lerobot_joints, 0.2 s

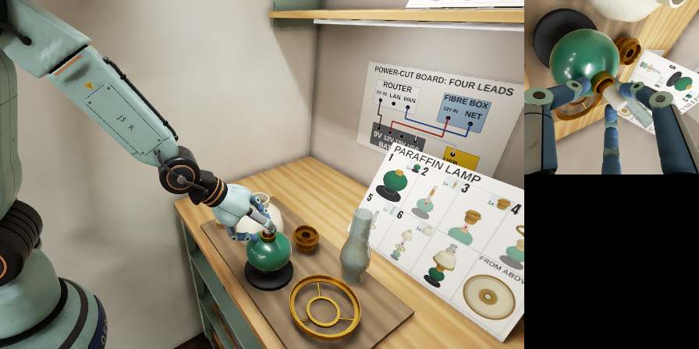R joints 5 4 137 -3 -11 4, 465 -37 166, 67 -5 -74, 74 -6 67, 37, tips 0 -38 146, 18 10 148, -18 10 148. Torso joints 269. Camera 266 -525 613, 32 80 -50, 92 -39 -2
{"j1.pos": 4.6, "j2.pos": 4.2, "j3.pos": 137.0, "j4.pos": -3.5, "j5.pos": -11.3, "j6.pos": 4.1, "grip.pos": 26, "thumb_x.pos": 0.0, "thumb_y.pos": -38.4, "thumb_z.pos": 146.1, "index_x.pos": 18.1, "index_y.pos": 9.6, "index_z.pos": 148.2, "middle_x.pos": -18.4, "middle_y.pos": 9.6, "middle_z.pos": 148.1, "t1.pos": 269.0}

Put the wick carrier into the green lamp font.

{"j1.pos": 4.7, "j2.pos": 1.9, "j3.pos": 136.6, "j4.pos": -4.6, "j5.pos": -8.2, "j6.pos": 5.1, "grip.pos": 47, "thumb_x.pos": 0.0, "thumb_y.pos": -45.4, "thumb_z.pos": 146.1, "index_x.pos": 35.1, "index_y.pos": 19.6, "index_z.pos": 146.2, "middle_x.pos": -35.4, "middle_y.pos": 19.6, "middle_z.pos": 146.1, "t1.pos": 269.0}
